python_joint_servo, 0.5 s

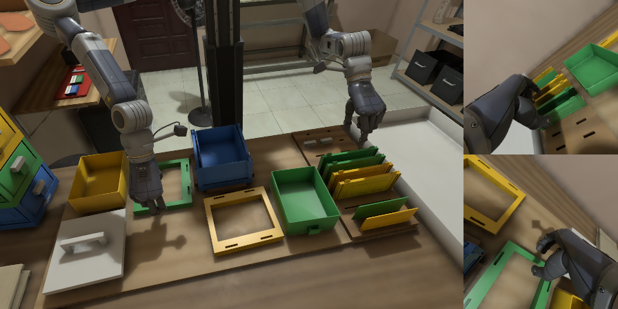R joints 47 81 -124 73 67 -34 46, 547 -289 65, -20 0 -98, 98 -1 -20, 34, tips 15 22 125, 24 71 125, 6 71 126, -10 40 66, -21 39 59. L joints 76 29 -80 105 20 -62 12, 514 262 163, 17 -1 -99, -98 2 -17, 35, tips 15 -12 125, 15 -82 125, 7 -43 74, -10 -40 66, -21 -39 60. Torso joints 703. Base. Camera 980 -164 627, -70 12 -70, 19 98 -2
right.servo_j([0.822, 1.405, -2.166, 1.282, 1.175, -0.601, 0.810])
right.gripper.move(0.034)
right.move_thumb(0.015, 0.022, 0.125)
right.move_index(0.024, 0.071, 0.125)
right.move_middle(0.006, 0.071, 0.126)
right.move_ring(-0.010, 0.040, 0.066)
right.move_little(-0.021, 0.039, 0.059)
left.servo_j([1.335, 0.500, -1.402, 1.841, 0.357, -1.082, 0.216])
left.gripper.move(0.035)
left.move_thumb(0.015, -0.012, 0.125)
left.move_index(0.015, -0.082, 0.125)
left.move_middle(0.007, -0.043, 0.074)
left.move_ring(-0.010, -0.040, 0.066)
left.move_little(-0.021, -0.039, 0.060)
torso.move(0.703)
base.move(0.000, 0.000, 0.000)

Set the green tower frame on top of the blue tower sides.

right.servo_j([0.822, 1.405, -2.166, 1.281, 1.176, -0.601, 0.809])
right.move_index(0.024, 0.072, 0.126)
right.move_middle(0.006, 0.072, 0.126)
left.servo_j([1.380, 0.434, -1.441, 1.753, 0.308, -0.981, 0.182])
left.move_ring(-0.010, -0.040, 0.065)
